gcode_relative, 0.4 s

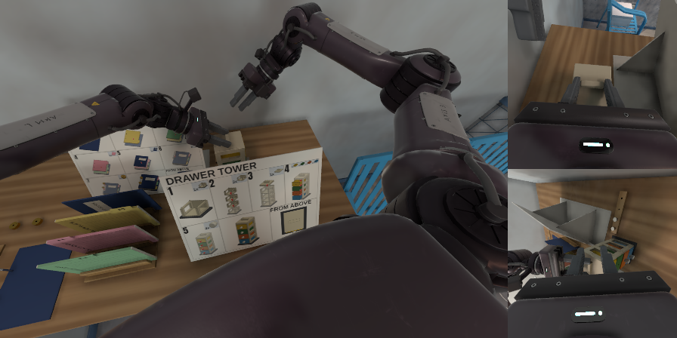R 603 -234 254, 17 67 -72, -2 -73 -69, 28. L 529 -152 209, -20 -74 -64, -97 26 0, 43. Base. Camera 119 -35 649, 49 -26 -83, -47 -88 0

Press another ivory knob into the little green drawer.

T1 G91 G1 X30.6 Y18.5 Z-0.4 A-10.2 B-22.4 C27.4 S28.4
T2 G91 G1 X0.3 Y0.1 Z-0.1 A0.0 B0.0 C0.0 S33.2
